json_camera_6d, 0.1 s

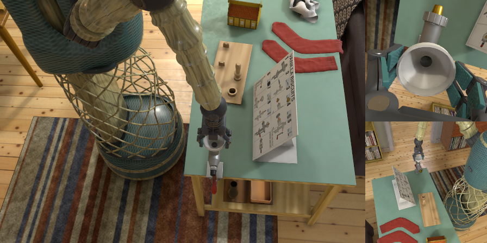R 118 71 1400, 8 51 86, 99 5 -13, 82. Base. Camera 1489, -9 -50 -86
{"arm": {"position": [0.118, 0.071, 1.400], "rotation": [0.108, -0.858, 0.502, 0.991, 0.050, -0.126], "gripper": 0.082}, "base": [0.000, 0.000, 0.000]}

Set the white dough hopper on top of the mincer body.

{"arm": {"position": [0.118, 0.072, 1.403], "rotation": [0.108, -0.858, 0.502, 0.991, 0.050, -0.126], "gripper": 0.078}, "base": [0.000, 0.000, 0.000]}
